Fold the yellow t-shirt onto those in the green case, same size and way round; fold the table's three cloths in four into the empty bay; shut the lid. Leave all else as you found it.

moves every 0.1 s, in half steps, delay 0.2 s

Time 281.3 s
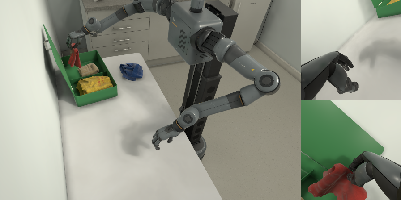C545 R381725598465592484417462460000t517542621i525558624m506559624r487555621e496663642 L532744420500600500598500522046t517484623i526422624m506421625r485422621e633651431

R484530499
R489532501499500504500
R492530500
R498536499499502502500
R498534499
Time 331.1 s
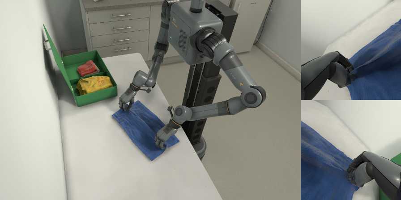C545 R482767499497600498421496439002t518541622i525560624m506560624r487555621e535716599 L532767436497600498578504562003t518460622i525440624m506441624r487445621e628673435

R485468493497504503500 L473468485497504503500
R487468496496504505500 L475470486496504505500
R487468496496506507500 L474470488496506507500
R489470496496508507500 L475470486496508507500i499510497
R489474496496508505500 L474472484496508507500
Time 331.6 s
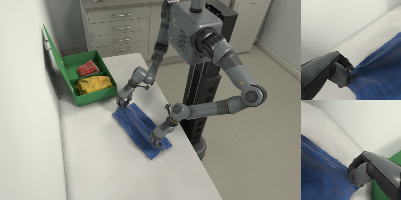C545 R478758497493600495419492442002t517542622i525560624m506560624r487555621e534716597 L525758432493600495581509559003t518460622i525440624m506441624r487445621e626669431

R488474498496508507500 L471474485496508507500t501488496m500505498e488486486
R488474498496506507500 L469474484496508505500r500501500e486486485
R488476498496508507500e494498500 L469474484496508505500e488490490
R488476498496508505500e485498500 L469474484496506507500e490494493
R488476498496508505500e483498501 L469476484496506507500
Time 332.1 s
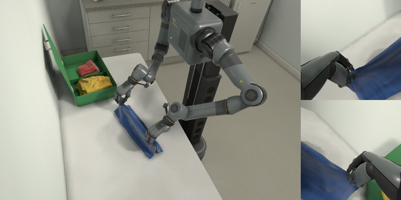C545 R474751496487599492416485448002t517542621i525560625m506560624r487555621e535716596 L517751428487599492584515552003t518460622i525440624m506441624r487446621e623666428

R489476496496508507500e483498501 L469476484496508507500
R489478496496508507500e485498500 L469478484496508507500
R489478496498508508500 L469480484498508508500m500505498
R489480496498508506500 L467478484498508508500i499511496
R489480496496508505500e487498494 L467480484496508505500
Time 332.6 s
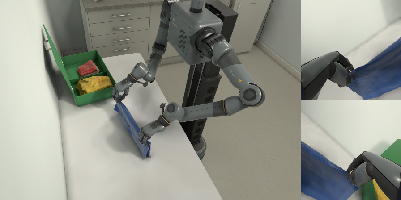C545 R471745495480597490413478455002t517542621i525560625m506560624r487555621e531715596 L509745423480597490586523546003t518460622i525440625m506441624r487446621e620665426

R489482496496508505500e480496498 L467482486496508505500
R489484496498506506500e478496497 L471484487496508505500
R490490497498506506500e484496497 L476486489498506506500
R492492498 L484490491499504504500
R496494499499502502500 L491494495
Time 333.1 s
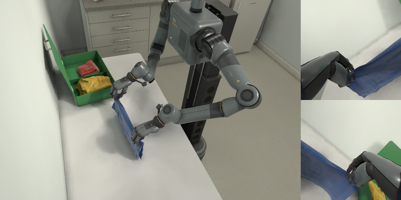C545 R468740494475596489412472462002t517542621i525560625m506560624r487555621e528715594 L500740419474596489588528538002t518460622i525440625m506441624r487446621e616665424

L496498499499502502500
hold
hold
hold
hold
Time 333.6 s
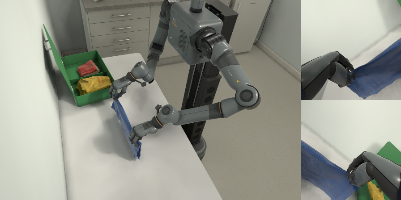C545 R467739494473596489412471463002t517542621i525560625m506560624r487555621e526715594 L498739418472595489588530537002t518459622i525440625m506441624r487446621e616665424

hold
hold
hold
hold
hold
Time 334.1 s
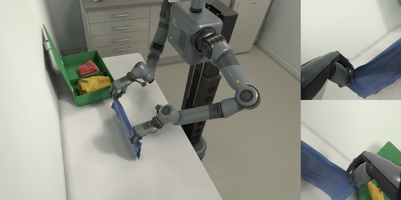C545 R467739494473596489412471463002t517542621i525560625m506560624r487555621e526715594 L498739418472595489588530537002t518459622i525440625m506441624r487446621e616666424

hold
hold
hold
hold
hold
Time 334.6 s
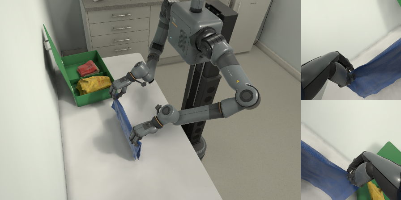C545 R467739494473596489412471463002t517542621i525560625m506560624r487555621e527715594 L498739419472595489588530537002t518459622i525440625m506441624r487446621e616666424

hold
hold
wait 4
R502506501499500502500 L502506501499500502500
R506512502498500506500 L506512502499500504500
R509520505496500507500 L509520505496500507500
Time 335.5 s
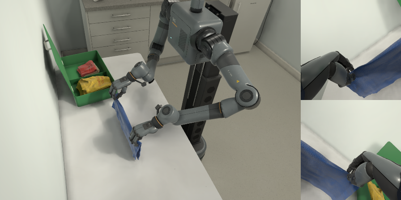C545 R467739494473596489412471463002t517542621i525560625m506560624r487555621e526715594 L498739418472595489588530537002t518459622i525440625m506441624r487446621e616666424

R513524506495500509500 L511524505495500511500
R519526508495500509500 L517526507497500510500
R522528509497500510500 L522528509498500508500
R526526510498500508500 L526526510496500507500
R528524513 L529524513e532530545
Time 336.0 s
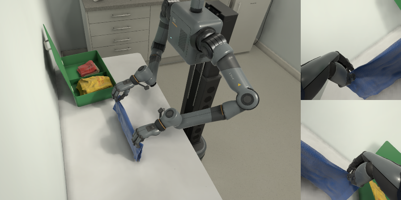C545 R470745495466593486414463464002t517542621i525560625m506561624r487555621e529715597 L501744420465593486586537536002t518459622i525440625m506441624r487446621e621675431

R531522514497500503500t502511496 L531522514499500504500e530526545
R533520514497500503500 L531520514499500504500e531526549
R533522514499502504500 L533522514499500504500e531530557
R529522513 L531522514499500504500e528530565
R529524513499500502500 L529524513499500504500e523532568
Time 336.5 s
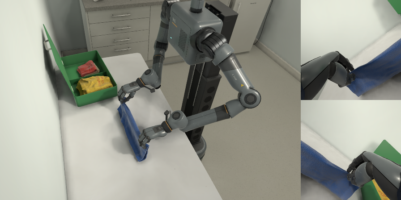C545 R478751498462591484416459465002t517542621i525560625m506561624r487555621e534715602 L509751423462591484584541535002t518459622i525440625m506441625r487446621e629684444

R528524513 L528524513e518532570
R528528511499500502500 L526526512
R526526510 L526526512499500502500
R526526512 L526526512
R528526513 L528526511
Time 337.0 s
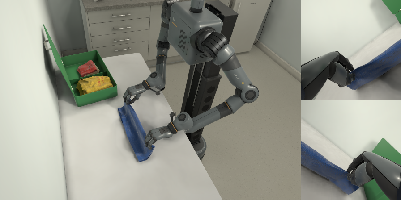C545 R486758501460590484417457466002t517542621i525560625m506561625r487555621e538715606 L517757426460590483583543535002t518459622i525440625m506441625r487446621e635692462

R528524513e503498511 L528522513
R528522511499500502500 L528524513
R528524511 L528524513
R529524513500500500500 L528522511499500502500
R529522513 L530520511
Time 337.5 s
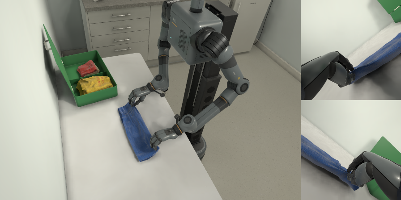C545 R493764504459590484417456466002t517542621i525560625m506561625r487555621e540714608 L524764429460590483583544535002t518459622i525440625m506441625r487446621e633700486

R529522513 L529520513
R528518513 L526518512e498496527
R524516510 L522516509
R519512506 L519512508
R513508504 L513508504
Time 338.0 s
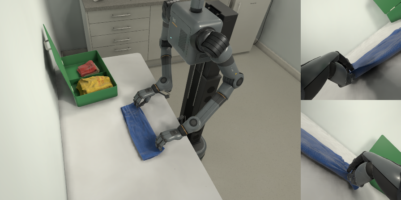C545 R501770508459590483417456466002t517542621i525560625m506561625r487555621e543714610 L532769433459590483583544534002t518459622i525440625m506441625r487446621e630701499

L506504502
L502502501
hold
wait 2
L500498500501500498500e509496490
R501500502501500498500 Le512494487
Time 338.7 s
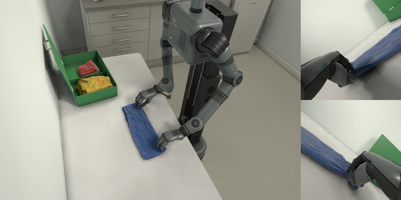C545 R503771508459590484417456466002t517542621i525560625m506561625r487555621e545714611 L534771433459590483583544534002t518459622i525440625m506441625r487446621e630701502

L502500501501500498500
R502498501501500496500t501506498i499492498m500496499r500501500 L504500501501500498500t500493497i499508497m500504498r500499500
R504498501t500497501i500498499m500499499r500505500 L503498503501500498500t499502500i500502499m500500499r500494500
R504498501501500498500t500489502i500503500m500502500r499508500 L503496503501500496500t499510502i500497500m500496500r499491500
R504498501501500498500i500502500m500501500r499505500 Lt499509502i500498500m500497500
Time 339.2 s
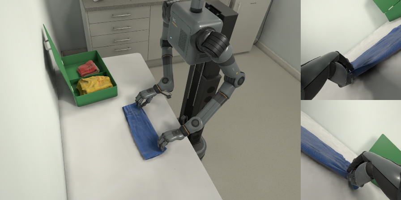C545 R503771509461591484416458465002t517542621i525560625m506561625r487555621e545713611 L535771434460590483583543535002t518459622i525440625m506441625r487446621e632700500

R504496501501500496500t500488501i501507500m500506500r499507500 L502498501503500497500t499512501i501494500m500493500r499493500
R504496501501500496500t500496500i500502500m500502500r500503500 L504498501t499505500i500497500m500497500r500497500
R503498503503500497500t500494500i501506500m500506500r499506500 L506496502501500498500t500506500i501494500m500495500r500495500
R503496503t500498500i500502500m500502500r500503500 L506496502501500496500t500502500i500497500m500498500r500497500
R506492502501500496500t500494500i501506500m500506500r499506500 L506494502t500505500i501495500m500494500r499494500
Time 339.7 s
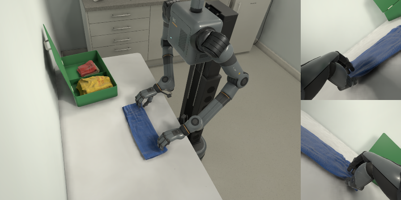C545 R504771509464592485415460465020t517529623i525565624m506565624r486565621e546713612 L536770434463592485585540535021t517472623i525435624m506434624r486435621e635698496

R510488503502500494500t500497500i500502500m500502500r500502500 L508488502501500496500t500502500i500498500m500497500r500497500
R511476504502498494500t500494500i501506500m500506500r499506500 L511476504502500494500t500505500i500495500m500495500r500495500
R511466505502496494500 L511466505502500492500t500504500
R508476502 L507476504
R502490501 L502490501r500499500
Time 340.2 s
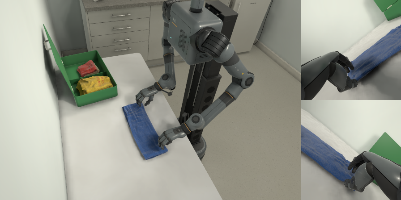C545 R506768510467593486414464464031t517523623i526570625m506571624r485571621e548713613 L538767435466593486586536536031t517477623i526429625m506429624r485429621e641693490

hold
hold
R499490496503490497500t500498500i500501500m500502500r500501500 L501488496503502497500t500502500i500499500m500498500r500499500
R499480489506478494500t500497500i500502500m500503500r500502500 L503476490504504493500i500498500r500498500
R497476482507474492500i500502500m500502500 L503472484502506492500
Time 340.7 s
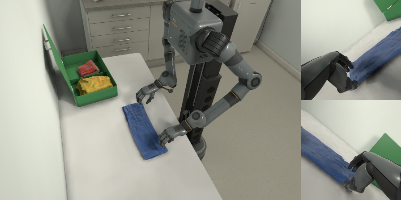C545 R507764510469594486414466463038t517520623i526574625m506574624r485575621e549712615 L539764435468594487587534536037t517480623i526426625m506426624r485426621e645688484

R496478478507474492500t500498500i500503500m500502500r500502500e465500504 L502476480502504492500t500502500i500498500m500499500r500498500
R496480474505474491500i500502500 L501476477503504490500i500499500m500499500
R496484472505474491500t500498500i500502500m500502500r500502500 L501476477505504491500i500499500m500499500
R496488472507474492500m500501500 L502478473502504492500
R497490470507472492500t500498500i500501500m500501500r500502500 L504482474502504492500m500499500r500499500
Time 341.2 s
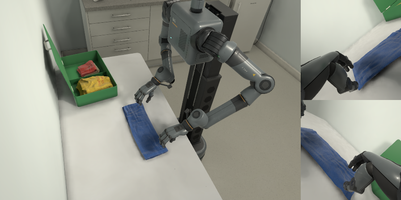C545 R507759505479597486422475443044t517517623i526577625m506577625r485577621e541712616 L539758431475596490590527534042t516483623i526424625m506424624r485424621e648673459

R498494472506472494500i500501500m500501500 L505484478502504494500
R497498474504474495500t500498500i500502500m500502500 L502486480502504494500t500501500i500499500
R498500472503474497500r500501500 L501486482502504494500
R496500472505472497500t500498500r500502500 L501488482501504496500m500499500
R497500470505472497500i500501500 L501488482501504496500
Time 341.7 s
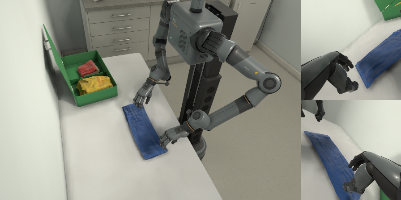C545 R507757498489599487438483424048t516515623i526579625m506579625r485579621e531712612 L540753425481598494593520531043t516483623i526423625m506423624r485423621e644662446

R497500470502472499500i500501500m500501500 L503490482501504496500r500499500
R499500468502472499500i500501500 L503490482501504496500
R499500468505472497500t500498500i500502500m500502500r500501500 L503490482501504496500
R498500466505472497500 L501490482501504496500
R497500468502472499500r500502500e443478468 L501490482499502496500t500501500i500499500
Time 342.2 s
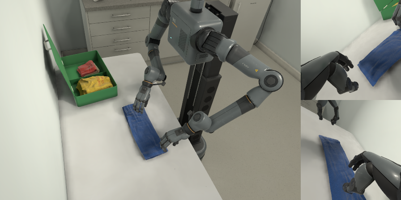C545 R506758490493599489459487410051t516513623i527580625m506581625r484581621e518710607 L541750420484599496595517527045t516484623i526423625m506422624r485422621e642655440

R497500468502472499500r500501500 L501492484502502494500
R497502470505472497500t500499500i500501500m500501500r500501500 L500492487502504494500
R499502468505472497500r500501500 L500492487501504496500
R499502468502472499500t501499500i500501500m500501500 L500492485501504496500
R502502471502474499500i500501500m500501500r500501500 L500494485501504496500
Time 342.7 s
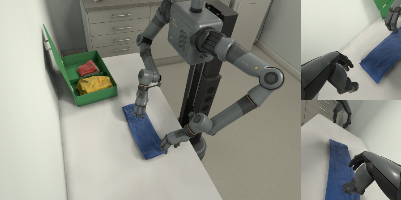C545 R506758481497600492484492402055t516511623i527582625m506582625r484583621e503705598 L541747416488599497596512525046t516484623i526422625m506422624r485422621e638649436

R502502471502472499500t500499500i500501500m500501500r500501500 L498494487
R502508471504472499500t500499500i500501500m500501500 L497494489501502498500
R501512471504472499500t500498500i500501500m500501500r500501500 L497494491501502496500
R502516473502472499500m500501500 L497496491499500496500
R501520475502472501500i500501500m500501500r500501500 L497498491
